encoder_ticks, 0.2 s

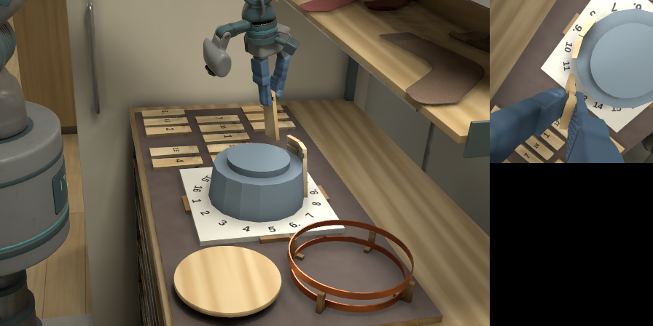R joints 3 27 102 5 42 -124, 608 -18 212, 15 5 -99, -88 -44 -16, 8. Torso joints 247. Base. Camera 347 -1234 701, 16 87 -46, 99 -15 5
2086,2360,3205,2107,2528,642,8,247,0,0,2048

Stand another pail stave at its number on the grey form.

2091,2417,3155,2119,2543,522,0,247,0,0,2048
